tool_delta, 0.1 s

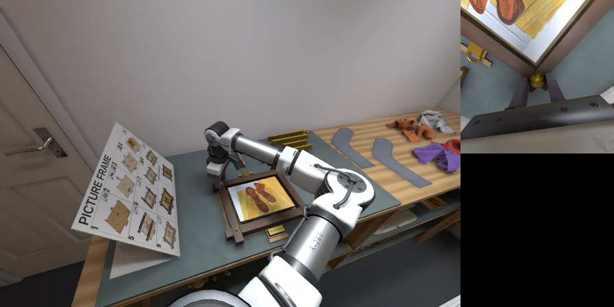R -38 521 456, 1 100 -1, -36 0 -93, 35. Base. Camera 1428, 0 64 77, 100 0 0

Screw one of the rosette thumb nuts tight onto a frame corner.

R499500502499500456500 B500500500
